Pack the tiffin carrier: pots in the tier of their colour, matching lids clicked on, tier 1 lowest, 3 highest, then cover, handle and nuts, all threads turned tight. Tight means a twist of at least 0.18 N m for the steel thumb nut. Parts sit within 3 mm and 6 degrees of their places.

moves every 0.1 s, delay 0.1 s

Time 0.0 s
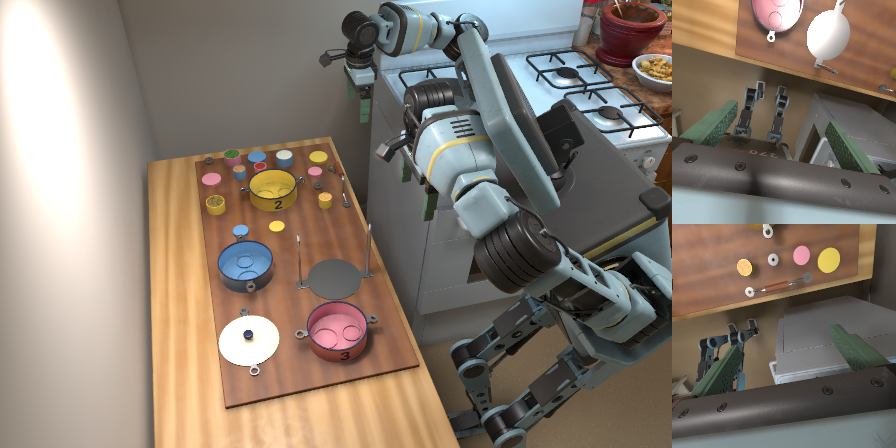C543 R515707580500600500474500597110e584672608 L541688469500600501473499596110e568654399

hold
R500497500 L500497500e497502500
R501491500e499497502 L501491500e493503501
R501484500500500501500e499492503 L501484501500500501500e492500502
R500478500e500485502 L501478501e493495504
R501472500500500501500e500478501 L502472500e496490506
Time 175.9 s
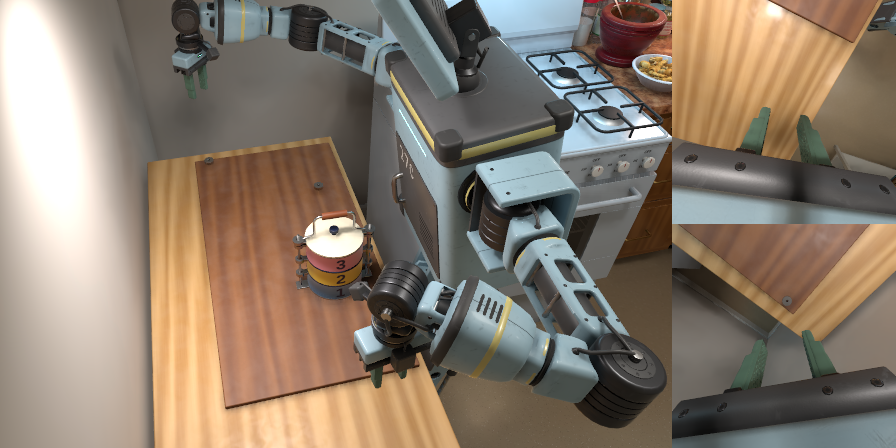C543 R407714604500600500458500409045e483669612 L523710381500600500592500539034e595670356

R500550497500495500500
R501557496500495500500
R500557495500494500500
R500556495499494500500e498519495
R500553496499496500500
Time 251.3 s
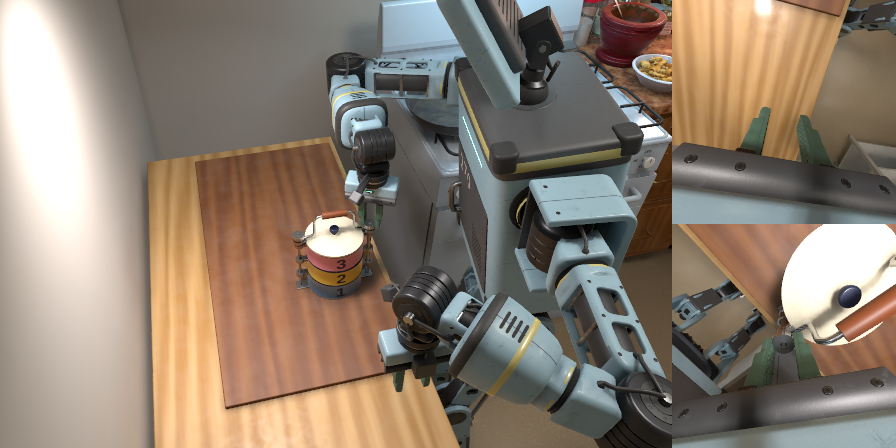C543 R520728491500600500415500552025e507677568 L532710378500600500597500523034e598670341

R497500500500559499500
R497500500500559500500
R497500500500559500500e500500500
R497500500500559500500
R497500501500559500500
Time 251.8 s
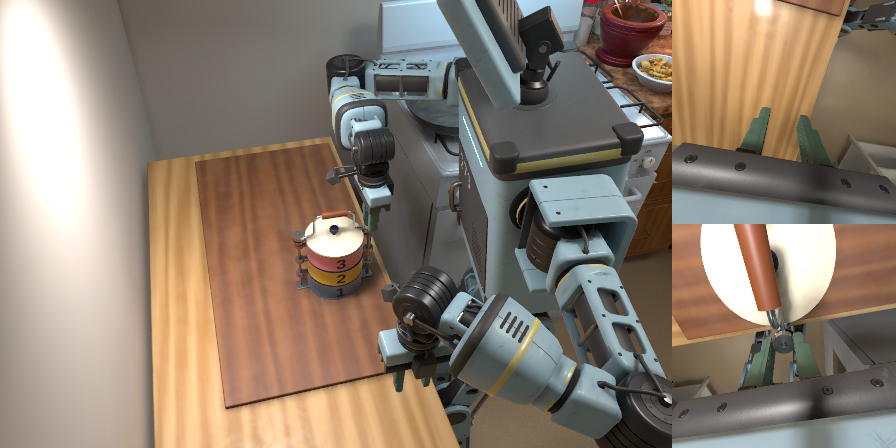C543 R520728491501600500494501600025e507679568 L532710378500600500597500523034e598670341

R498500501501559500500
R500500500500558500504
R500500499500557500500e500501500
R500499499500542500504
R499499499500520500504
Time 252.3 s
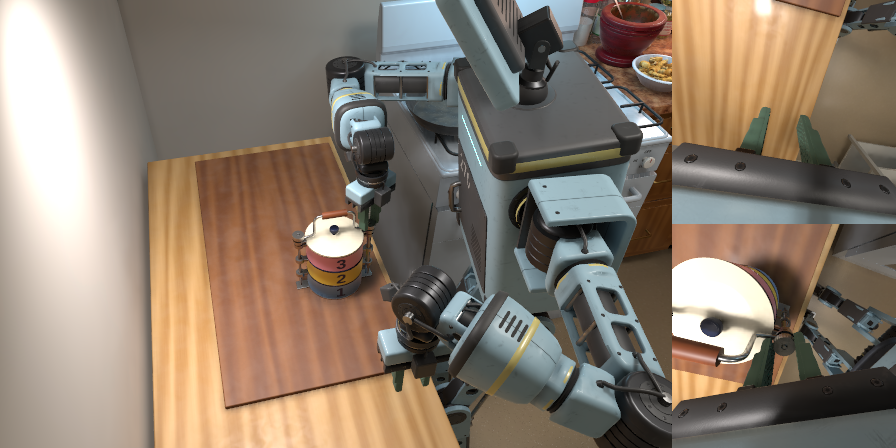C543 R519728492500600500584500555027e507680567 L532710378500600500597500523034e598670341

hold
hold
hold
hold
R499500499499500501510
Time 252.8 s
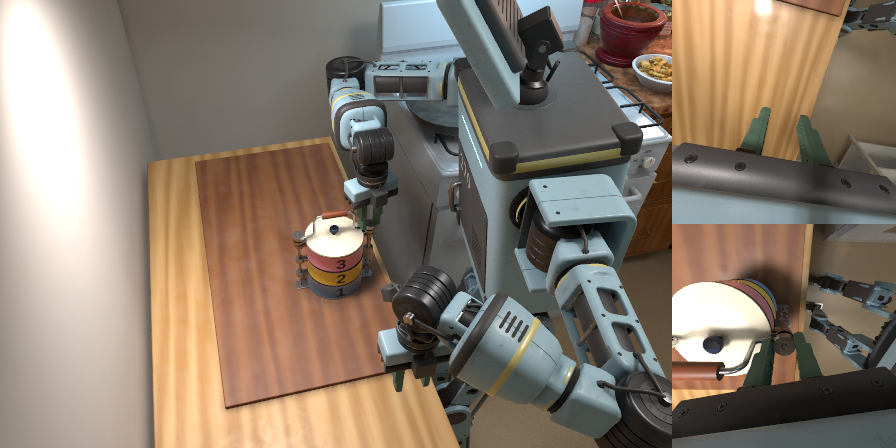C543 R519728492500600500589500546026e507680567 L532710378500600500597500523034e598670341

R499500499499500501506
R500497500
R500487500
R499474500
R498460499
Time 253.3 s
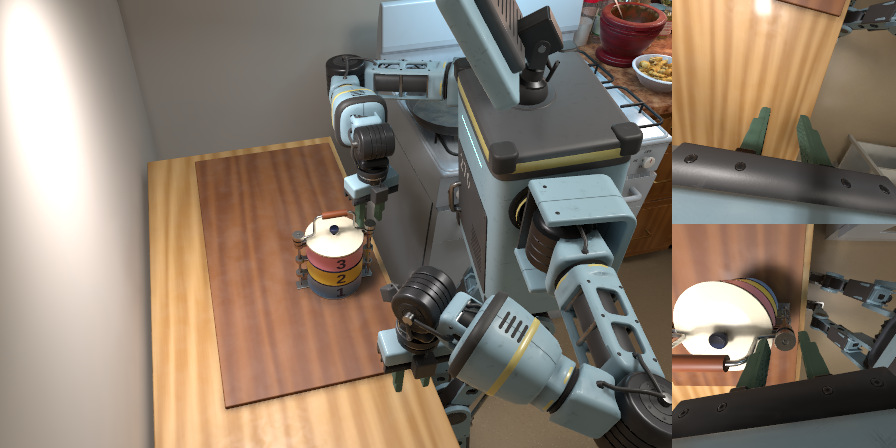C543 R519720492499600499589501546032e507677567 L532710378500600500597500523034e598670341

R496452499501496500500e500458498
R486461497501484500500e501462497
R477476495500470500500e500483496
R477491495500458499500
R481498497500451500500
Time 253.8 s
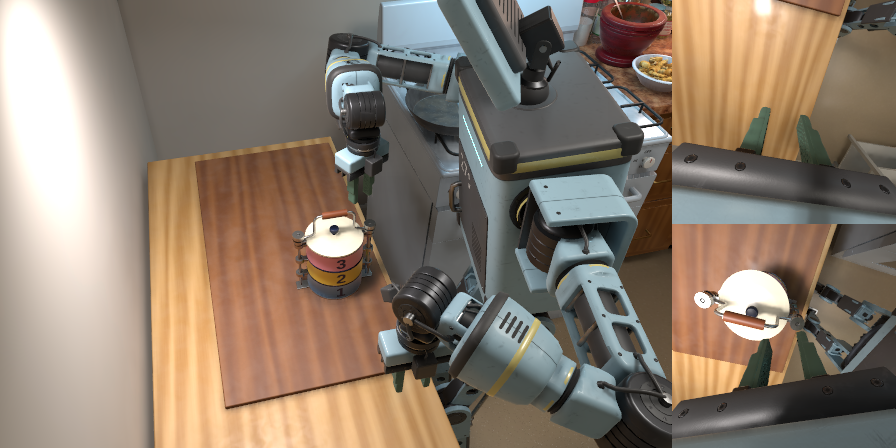C543 R511705490500600500563500578032e507665566 L532710378500600500597500522034e598670341

R485502497500448501500
R487504497500447501500
R488504497500446501500
R488504498500446501500e500504497
R489505498500446501500e500503498
